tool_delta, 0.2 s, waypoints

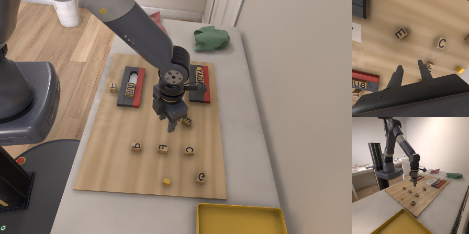R 32 577 420, -1 100 1, 51 1 -86, 41. Camera 647, 8 79 61, 99 -10 0

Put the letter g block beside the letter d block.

R504564500499501532500
